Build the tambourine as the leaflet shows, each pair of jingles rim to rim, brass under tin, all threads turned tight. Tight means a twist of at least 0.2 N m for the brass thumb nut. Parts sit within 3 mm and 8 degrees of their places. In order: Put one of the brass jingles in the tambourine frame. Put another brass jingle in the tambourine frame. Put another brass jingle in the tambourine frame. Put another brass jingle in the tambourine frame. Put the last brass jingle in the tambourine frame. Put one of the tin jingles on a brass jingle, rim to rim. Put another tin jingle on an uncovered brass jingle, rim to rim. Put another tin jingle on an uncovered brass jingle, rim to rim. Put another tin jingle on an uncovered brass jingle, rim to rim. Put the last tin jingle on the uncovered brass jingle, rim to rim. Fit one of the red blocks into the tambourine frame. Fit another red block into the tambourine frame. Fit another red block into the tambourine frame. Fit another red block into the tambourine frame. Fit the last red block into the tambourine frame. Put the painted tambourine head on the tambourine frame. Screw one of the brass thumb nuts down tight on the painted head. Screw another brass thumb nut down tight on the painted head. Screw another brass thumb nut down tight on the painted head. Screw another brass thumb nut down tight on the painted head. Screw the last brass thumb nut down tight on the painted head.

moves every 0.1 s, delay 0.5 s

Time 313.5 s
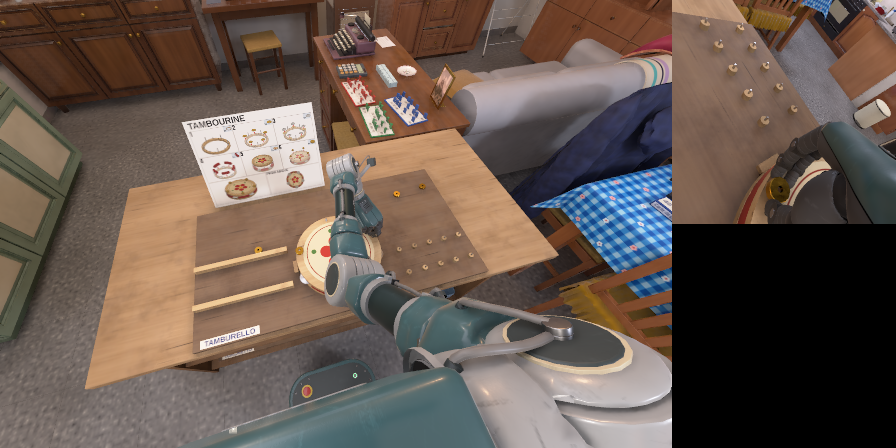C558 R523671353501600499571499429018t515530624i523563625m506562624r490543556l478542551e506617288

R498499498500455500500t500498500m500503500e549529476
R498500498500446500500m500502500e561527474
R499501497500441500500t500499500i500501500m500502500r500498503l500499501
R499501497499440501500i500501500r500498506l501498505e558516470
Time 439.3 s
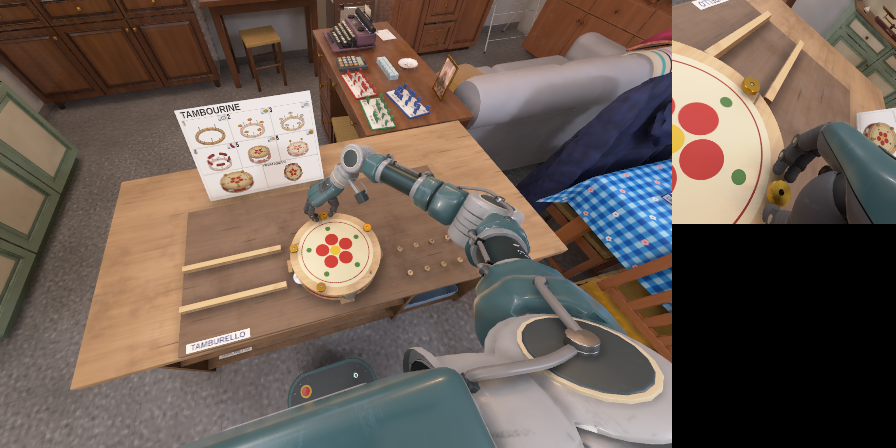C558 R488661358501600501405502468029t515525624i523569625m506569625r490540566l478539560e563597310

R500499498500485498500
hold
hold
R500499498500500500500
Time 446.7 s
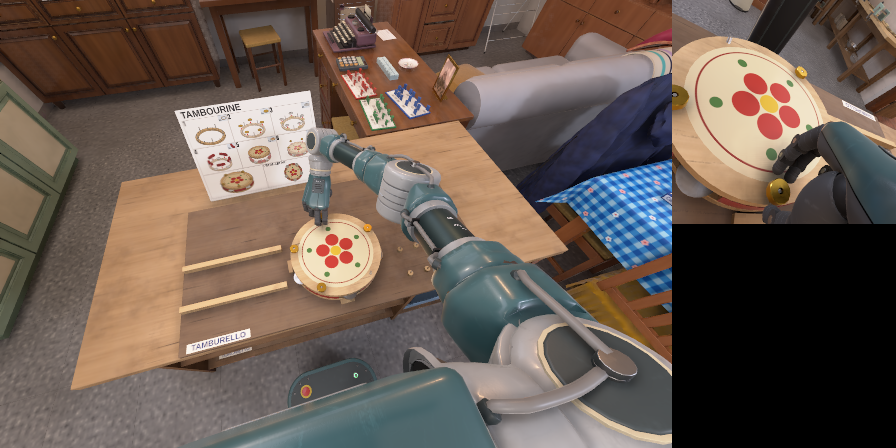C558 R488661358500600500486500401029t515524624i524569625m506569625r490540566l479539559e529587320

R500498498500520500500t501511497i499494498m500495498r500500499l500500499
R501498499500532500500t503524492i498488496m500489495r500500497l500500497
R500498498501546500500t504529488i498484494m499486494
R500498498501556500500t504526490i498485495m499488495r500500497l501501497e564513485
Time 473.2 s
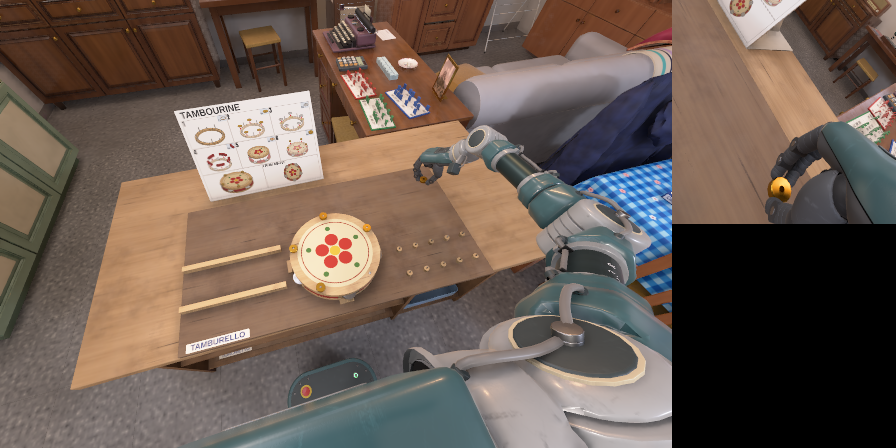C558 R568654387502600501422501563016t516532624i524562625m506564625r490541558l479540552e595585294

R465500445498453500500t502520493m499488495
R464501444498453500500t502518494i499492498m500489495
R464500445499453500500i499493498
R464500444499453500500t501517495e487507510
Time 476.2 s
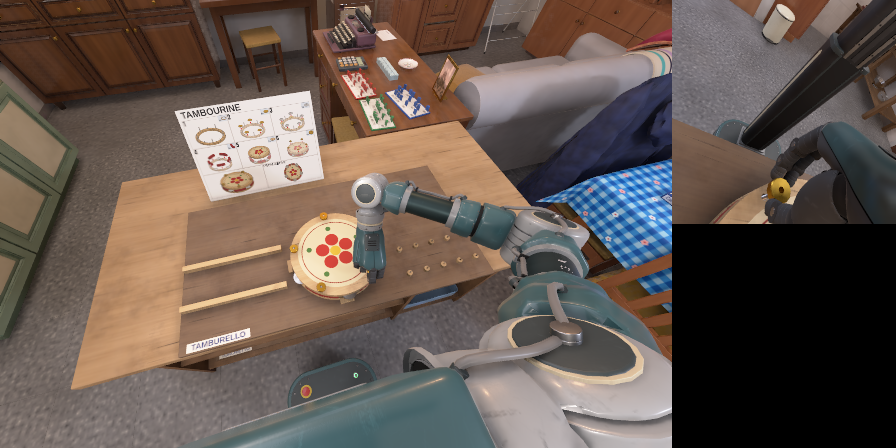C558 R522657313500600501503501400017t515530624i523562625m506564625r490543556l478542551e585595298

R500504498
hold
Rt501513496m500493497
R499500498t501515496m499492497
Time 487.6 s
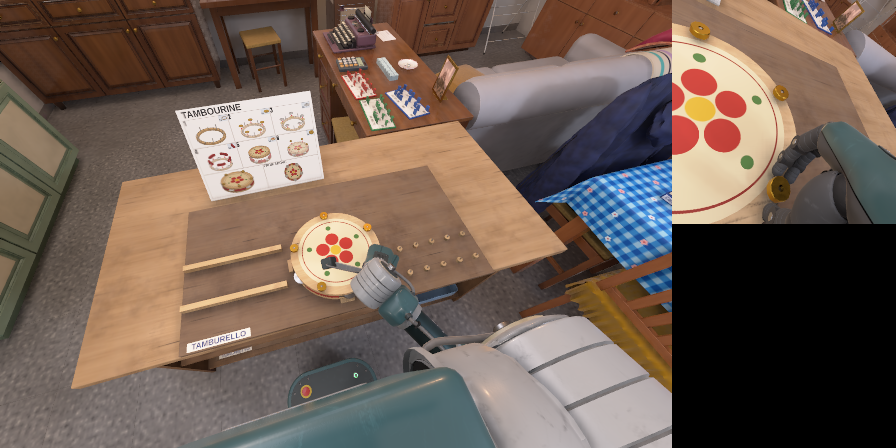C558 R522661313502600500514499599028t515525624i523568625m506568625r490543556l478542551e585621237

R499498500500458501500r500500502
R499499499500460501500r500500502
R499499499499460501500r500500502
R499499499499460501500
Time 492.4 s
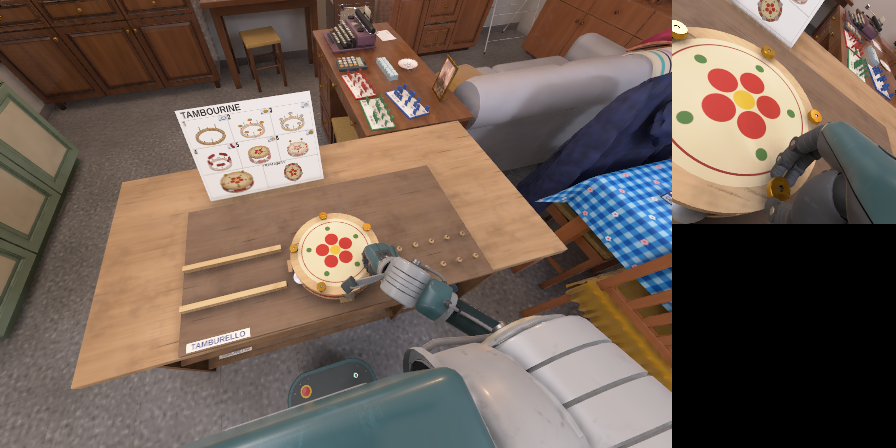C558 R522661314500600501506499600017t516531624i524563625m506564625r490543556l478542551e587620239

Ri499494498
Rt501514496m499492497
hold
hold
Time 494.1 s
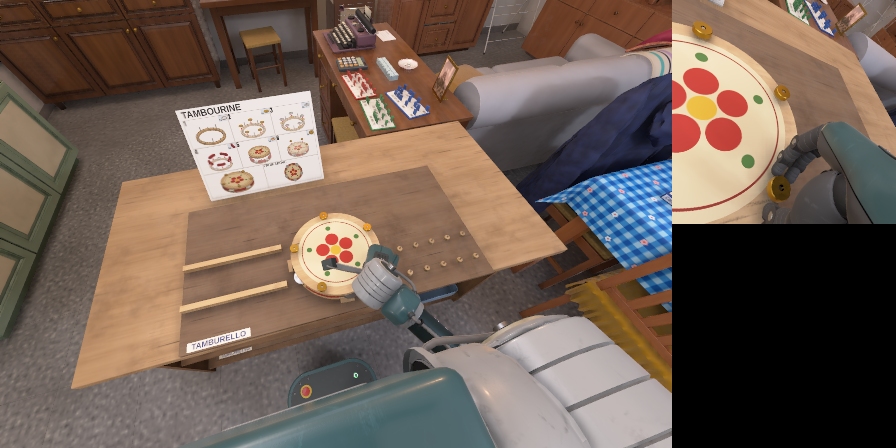C558 R522661313502600500522499597027t516526625i524567625m506569625r490543556l478542551e576627236

R499498501500456501500r500499505l500499504
R498498500500461501500l501499504
R499499499500462501500r500500502
R499499499499461501500r500500501
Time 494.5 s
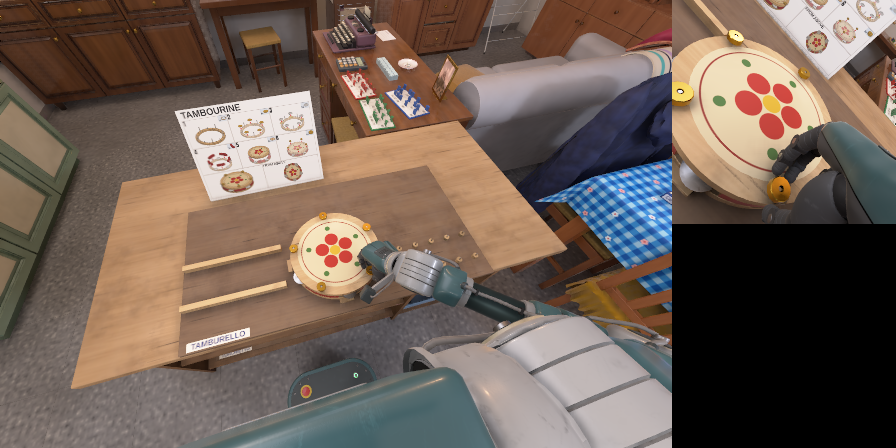C558 R521661314502600501441500581029t515525624i524568625m506569625r490542560l479540554e604602252

R499499499499460501500
R499499499499454501500
R499500499500446500500
R499500500500440500500
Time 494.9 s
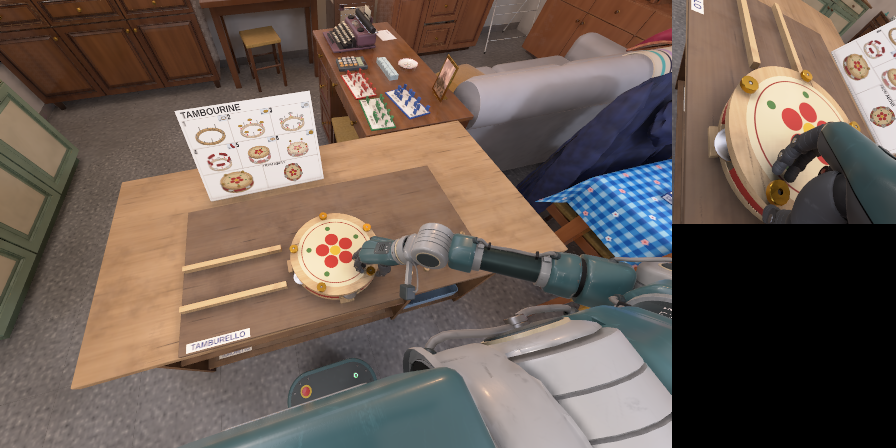C558 R521661314502600501405501533030t515525624i524569625m506570625r490540565l479539559e611583270

R499500500500438500500
R499499500499438500500e463518535
R500500499499439499500e463510537
R500500499500447499500
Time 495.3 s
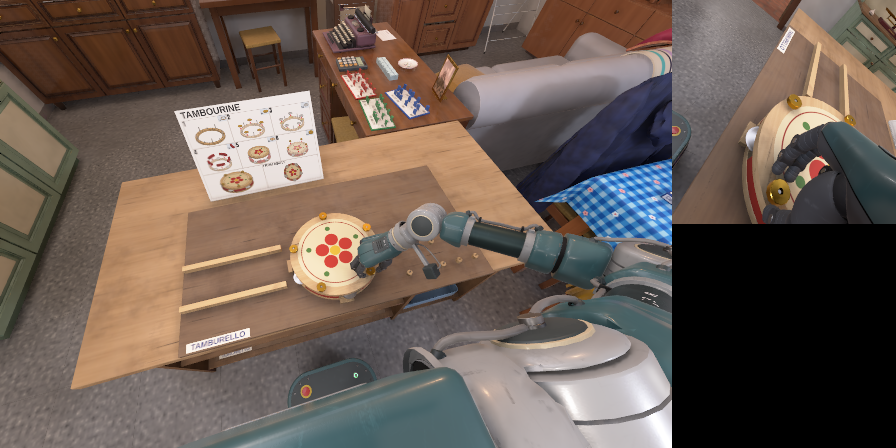C558 R521661313501600501403501475030t515525624i524569625m506570625r490540566l479539559e607585277

R500500499500458499500
R500500499500474499500
hold
hold
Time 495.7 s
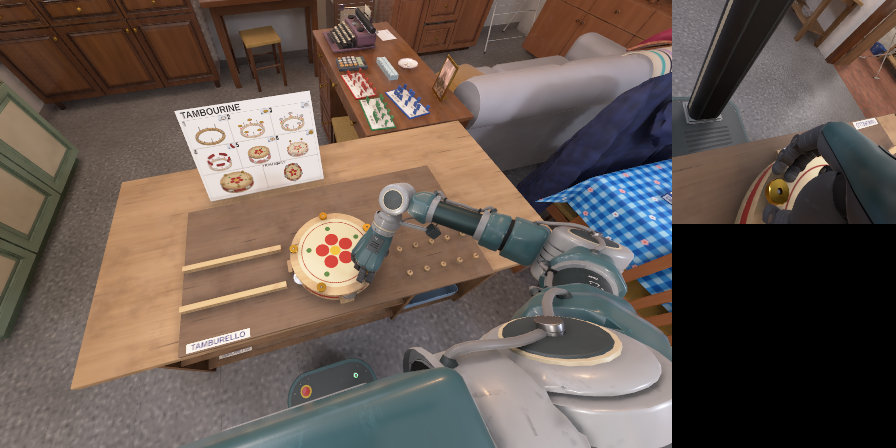C558 R521661313499600501454501411030t515525624i524569625m506570625r490540566l479539559e595594289

hold
hold
Rt500504500i500496500m500496500
R498499500501501499500t500505500i500495500m500495500
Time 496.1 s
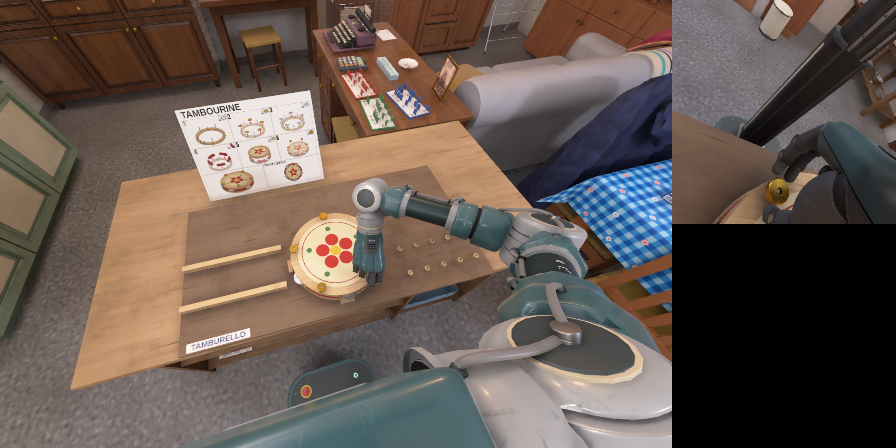C558 R522661313500600500504500400030t515525624i524569625m506570625r490540566l479539559e584596298

Rt500505500i500495500m500495500
R499500499500502500500t500501500i499500500m500499500
R500500498500505500500t501509498i499497499m500497499r500500499
R500499499500510500500t501518494i499492497m500493497r500500497l500500498
R500499499500520500500t501512496i499495498m500496498l501500497
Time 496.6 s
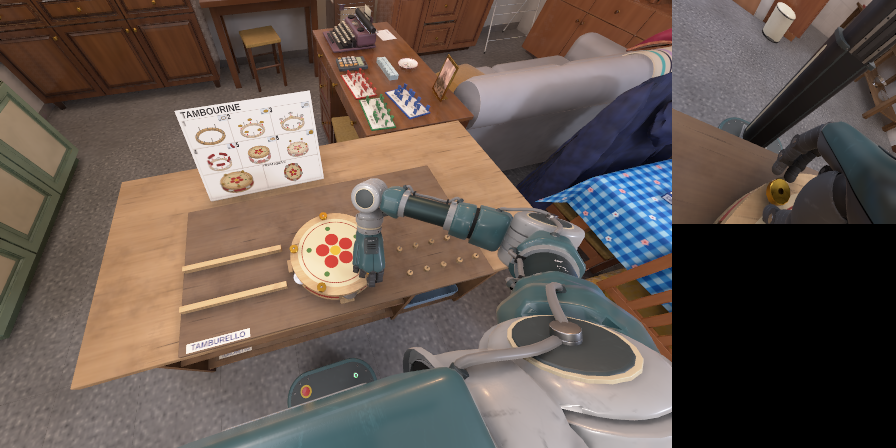C558 R522661313500600500503500400028t515526624i524568625m506569625r490540566l479539559e584596298

R500499498500532500500t501513496i499495499m499495498r500500497
R499498498501546500500t502515495i499494498m499493497r500500497l501501497
R499498498501556500500t502519493i499491497m499491496r500500497e536483471
R498498498501562501500t503521492i499491497m500491496r500500497l500500498
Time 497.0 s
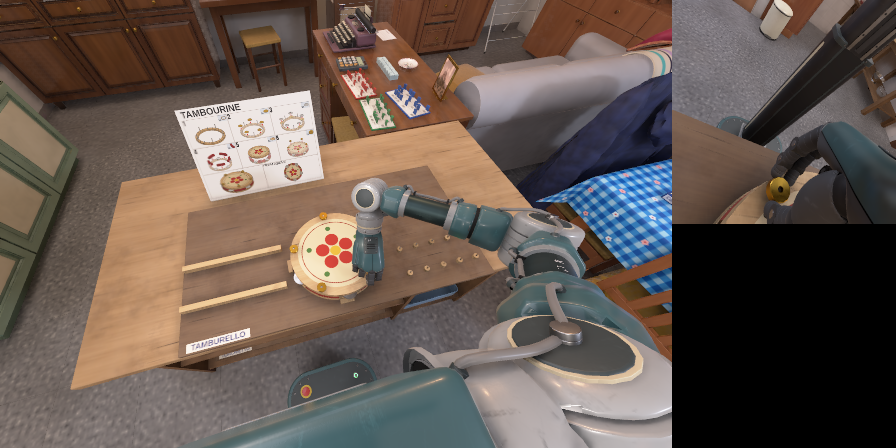C558 R521661314501600501498501400019t515530624i523564625m506564625r490540565l479539559e585596297

R498497498501562501500t503523492i498490497m500490496r500501497l500500498
R498497499501559501500t504524491i498489497m500489496l500500498
R499497500501555501500t504526490i498488496m499487495r500501498l500501498
R500498500501551501500t504525491i498488496r500501498e520483474
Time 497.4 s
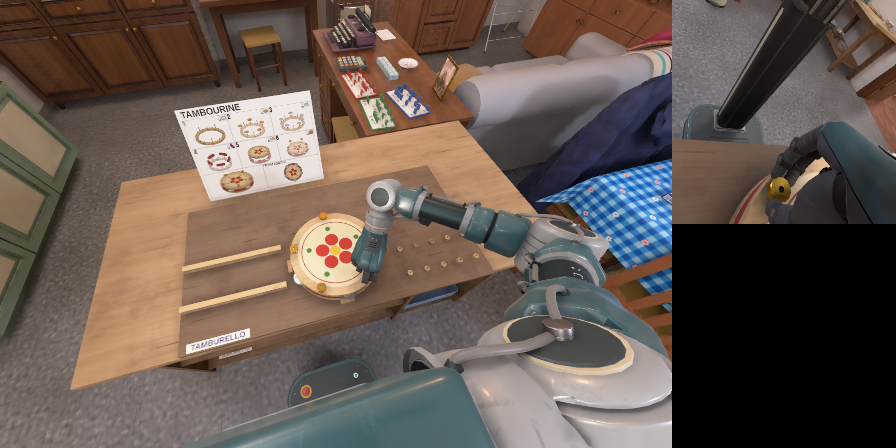C558 R522661313501600501460501408018t515531624i523563625m506564625r490540562l479539556e591594292

R500498500501546501500t503523492i498489497m500489496l500501499e514497470
R500498499501543501500t503520493i498490497m500490496r499501499l500501499e508512464
R500499499500543500500t503518494i498491497m500491496r499501499
R499499498500544500500t502515495i499492497m500492497e495533457
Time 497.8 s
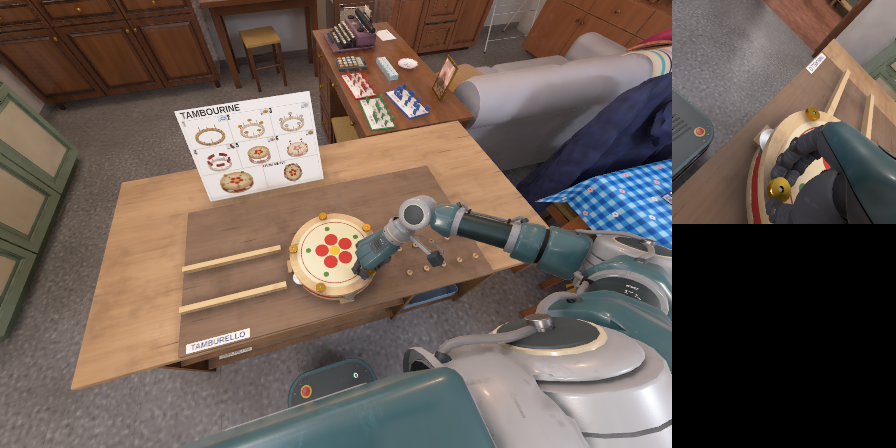C558 R521662313502600501405502467017t515532624i524562625m506564625r490541558l479540553e605586280

R499499498500546499500t502513496i499493498m500493497r500501499
R499499498501552499500t501513496
R498499499501559499500
R498499499501563499500t502513496
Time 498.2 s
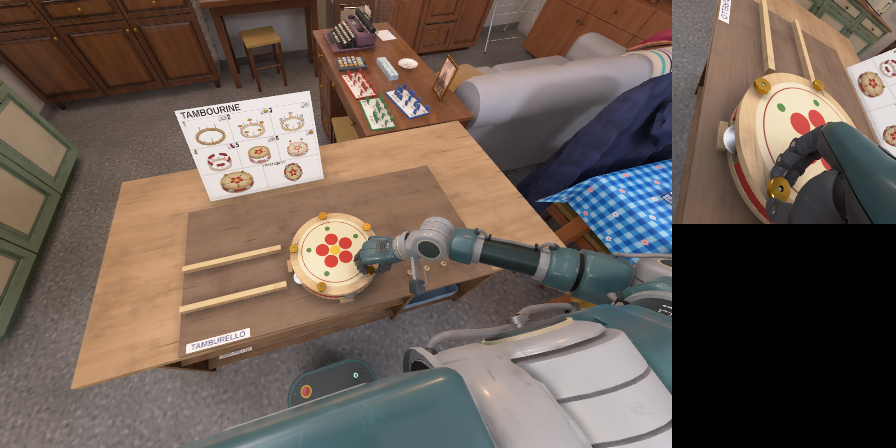C558 R522661314501600501405500531017t515532624i524563625m506564625r490542556l478541551e611584269

R497499499500564499500
R498499499500563499500
R498499500500561499500e408539487
R498500499500552499500e435524508
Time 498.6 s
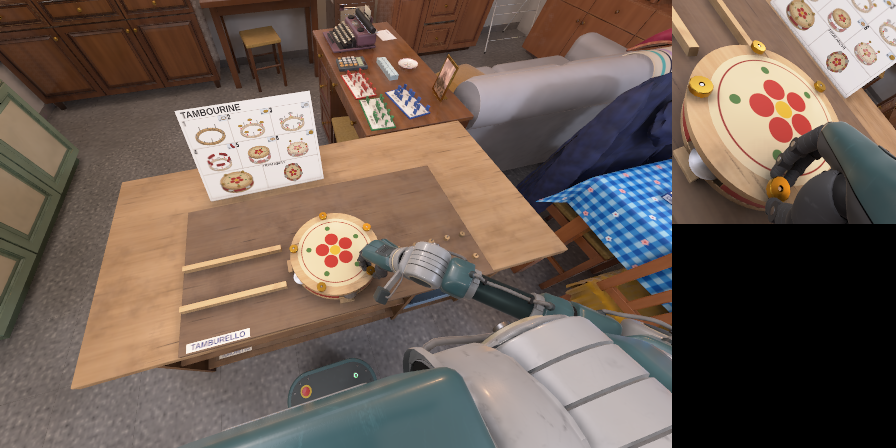C558 R522661314500600501451500587017t515531624i524563625m506564625r490543556l478541551e599609243

R498500500500539499500e458514516
R499500500499522499500
Rt501515495i499492497m500493497
hold
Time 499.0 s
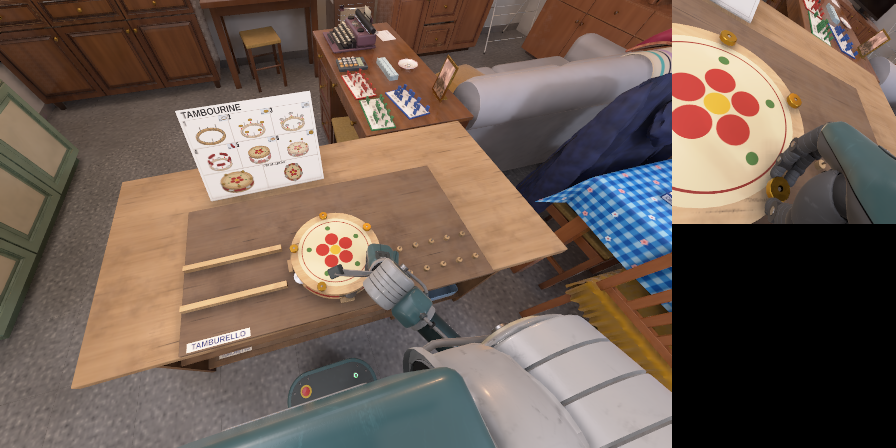C558 R522661314500600501525499597017t516531624i524563625m506564625r490543556l478541551e573628230

R499500499500500500500
Rt502518495m500492497
Rt502519494i498491498m500491497
R499499499500499500500t501511497i499495499m500495498
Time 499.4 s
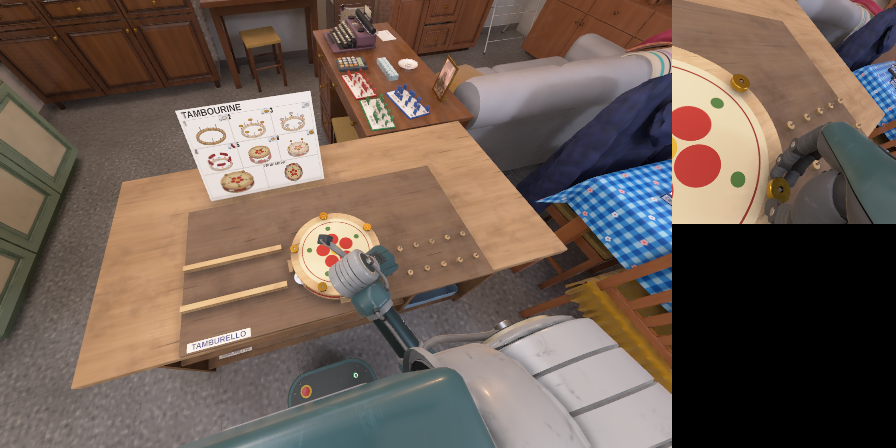C558 R522661314501600501573499568017t515531624i524562625m506563625r490543556l478541551e553635232

Rt500501500i500499500m500499500
R499500499500496500500t500499500i500501500m500501500
R499500499500490500500t500498500i500501500m500502500
R499499499500481500500i500502499m500502499
R499499498500470500500t500498500i500502500m500502500e544487499
R500499498500458500500t500497500i500503500m500503500
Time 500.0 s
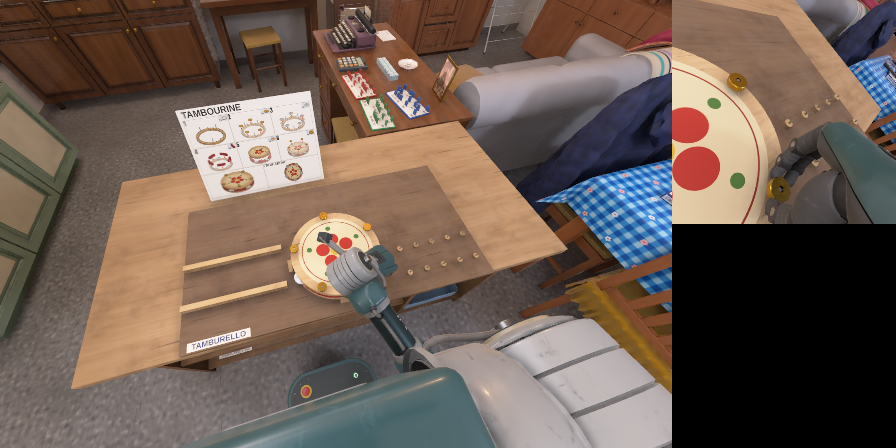C558 R522661314501600500574499567018t515531624i524562625m507564625r490543556l478541551e553635233

R500499499501448500500i500502500m500502500e580465510
R501499500501441500500
R500499500500438500500i500501500r500499502l500499502
R500498501499438501500t500499500i500502500r500498506l501498505
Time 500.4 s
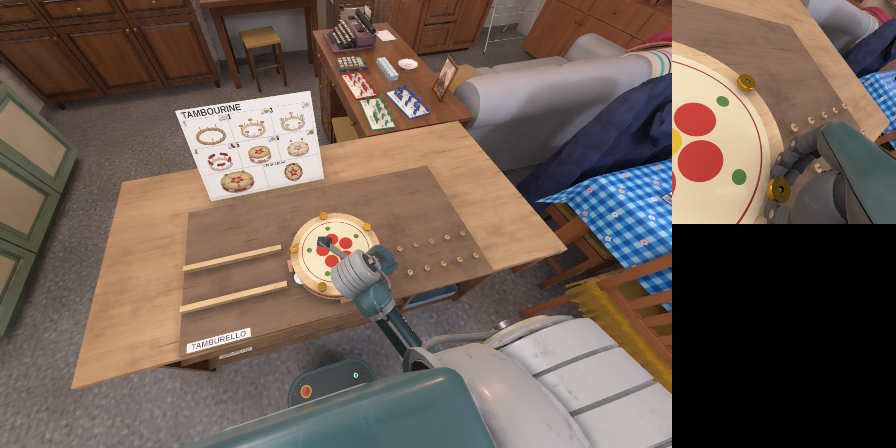C558 R522661314501600500565499576022t515528624i524564625m507566625r490543556l478541551e557634232

R498498501499438501500m500501501r500499504l500499504
R498497501499442501500r500497504
R498498501500451501500i499501500r500499505l500500502
R499498501500458501500
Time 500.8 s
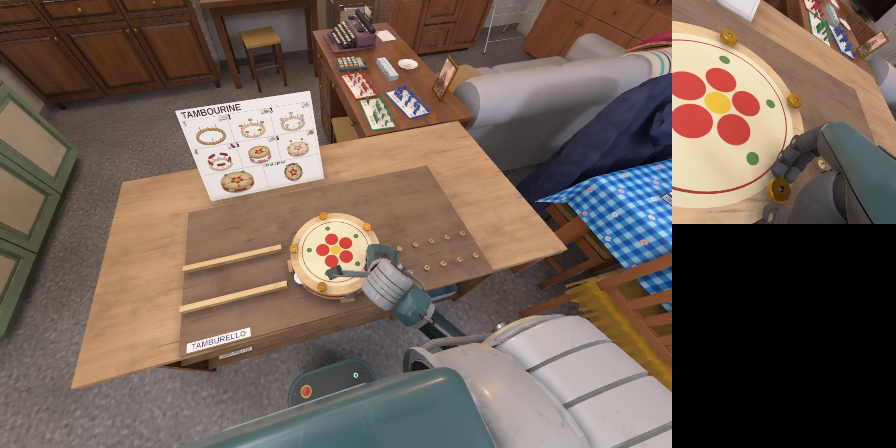C558 R522661314502600501504499600027t515525624i524567625m507568625r490543556l478541551e585622237

R499499499500460501500r500501503
R500499499500460501500l500500502
R499499499499460501500r500500501
R499499499499456501500
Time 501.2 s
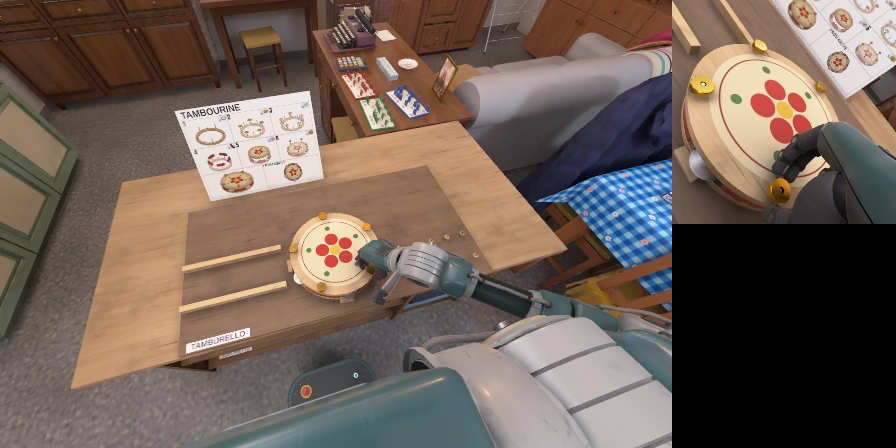C558 R521661314502600501428501569029t515525624i524569625m507569625r490541561l478540555e608595258

R499500499499448500500l501500501
R499500499500441500500
R499500500499438500500
R499500500499438500500e463520536
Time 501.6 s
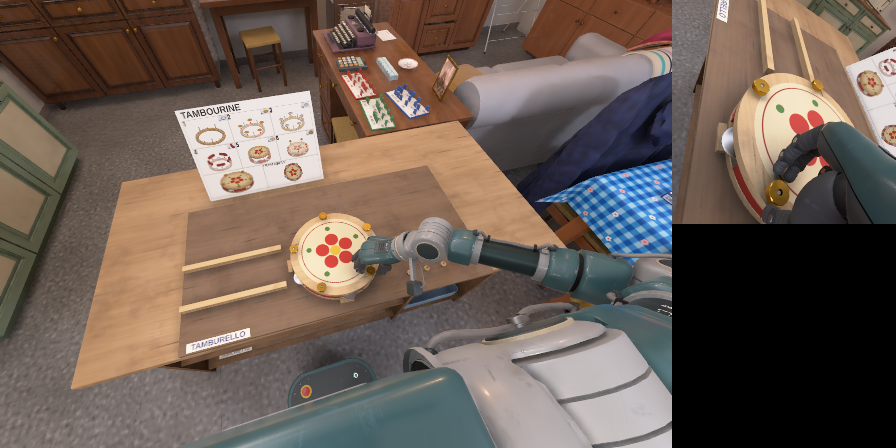C558 R521661314502600502402501519030t515525624i523569625m507569626r490540565l478540557e610583272

R499500500499438499500e462512538
R499499499500442499500
R499500499500453499500
R500500499500468499500
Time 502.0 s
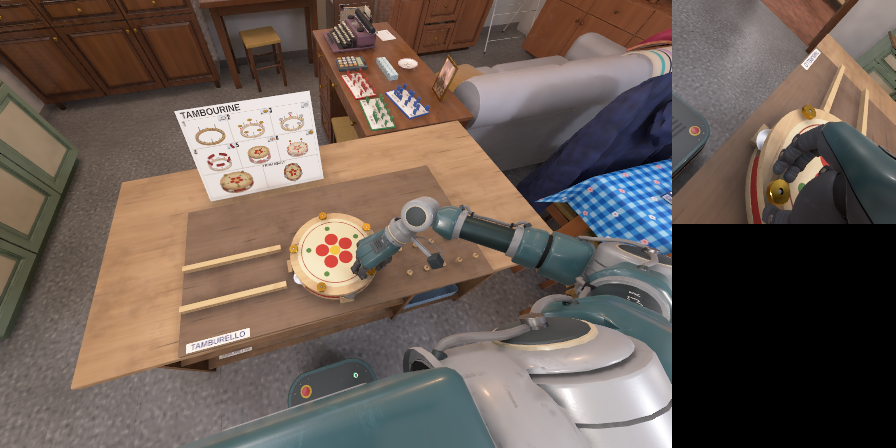C558 R521661314501600502412502453030t515525624i523569625m507569626r490540566l479540559e602590281

R500500499500484499500
hold
R499500499500499499500
hold
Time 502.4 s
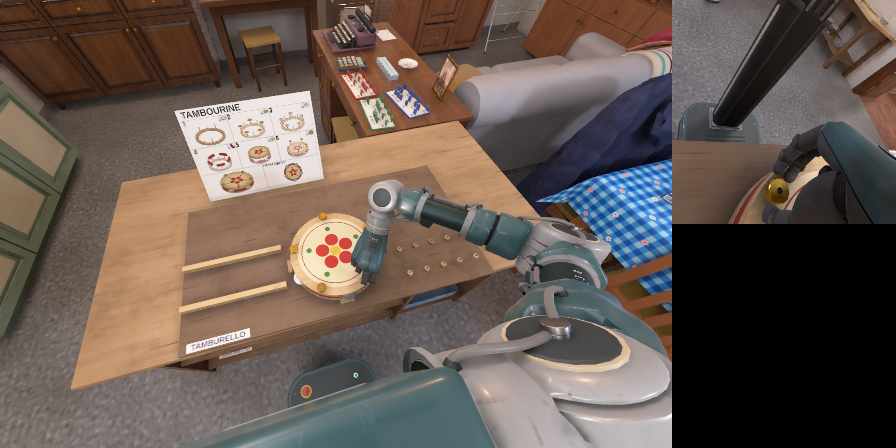C558 R521661313500600501475501403030t515525624i523569625m507569626r490540566l479540559e589596294

Rt500502500m500498500
R500499499t500505500i500496500m500494500
R500499499501501500500
Rt500505500i500496500m500495500
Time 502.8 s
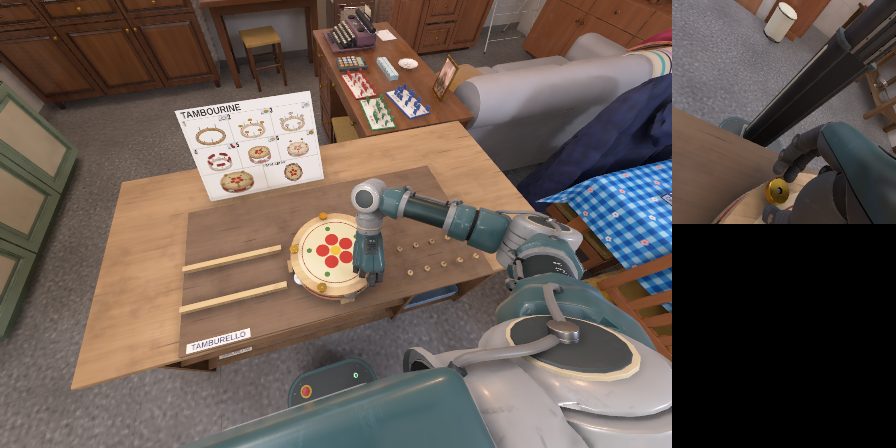C558 R522662313500600501504501400030t515525624i523569625m507569626r490540566l479540559e584597298

R500500499500502500500t500499500i500496501
R500500499500504500500m500499500
R500500499500508500500t501511497i500497499m499495498r500500499
R499499499500518500500t502523493i499493496m499489495r500500497l500500498
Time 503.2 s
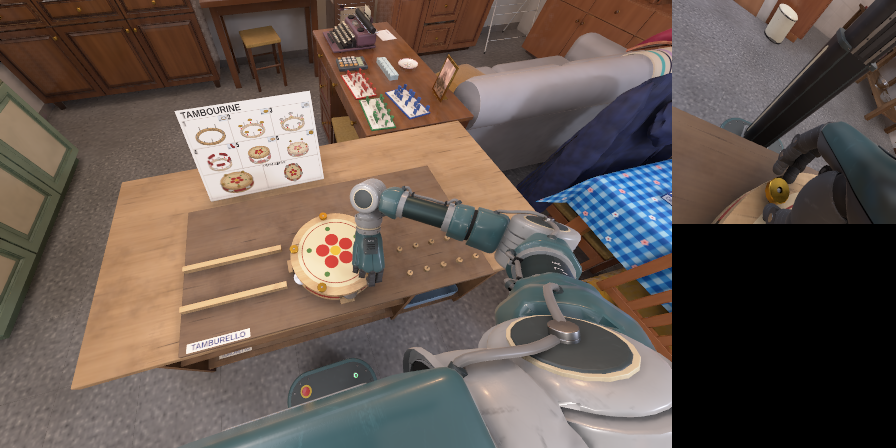C558 R522662314500600501505501400024t515527624i523567625m507565626r490540566l479540559e584597298

R499499500500530500500t502525491i499491496m499487494e518493489
R499498499500544500500t502520493i499493497m499488495r500500497l501500497
R499498498501555500500t501514496i499495499m499490496r500500497
R499498498501561500500m500490496r500500497l501501498
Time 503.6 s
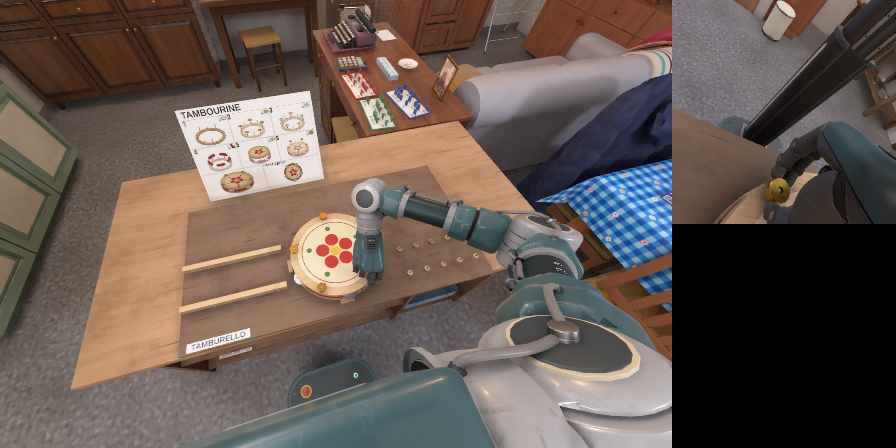C558 R522662314500600501502501400022t515527625i523564626m507563626r490540566l479540559e584597297

R499497498501562500500t500516495i499494498r500500497l500500498
R499497499500559501500t501517495m500489496r500500497l500500498
R499497500501555501500t501518494i499494498l500500498
R500498500501550500500t501517495r500501498l500501498
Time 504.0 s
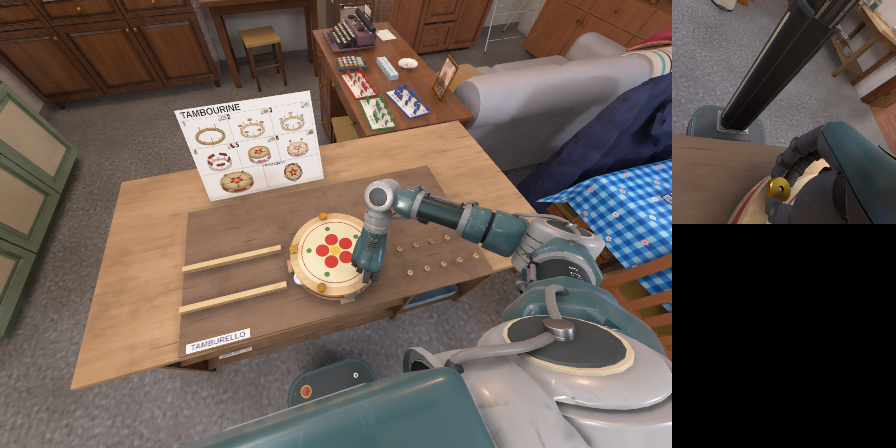C558 R522661314501600501455501410017t516531624i524563624m506563625r490540563l479540556e594594290

R500498499501544500500t501516495i499495498e515486479
R501499500501540501500t501514496i499495499r500501499l500501499e511496477
R501499500501539500500m499490496r499501499l500501499
R501499499501539500500t500511497i499496499m499491496e503514472
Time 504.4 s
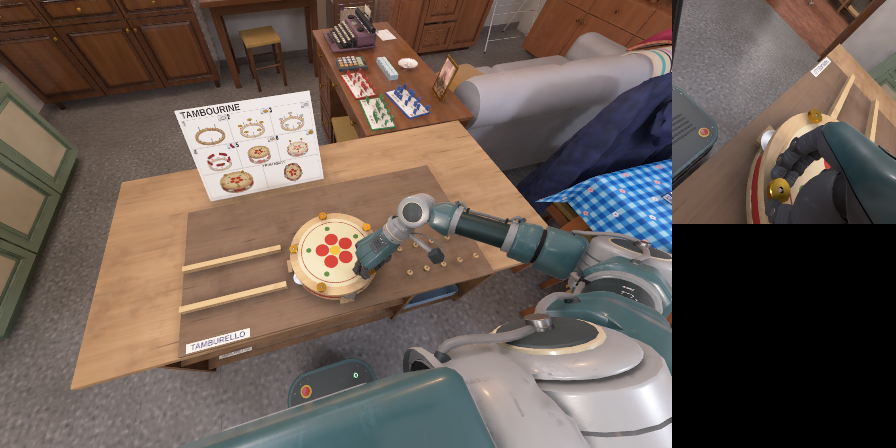C558 R522661314502600501407502463017t515531624i523562624m507563626r490540559l479540554e604587280

R500499498501541500500t499508498i499497499m500493497r500501499
R500499498501543500500m500492497r500501499
R499499498500550499500r500502499
R498499499500558499500t500510497i500496499m499490496
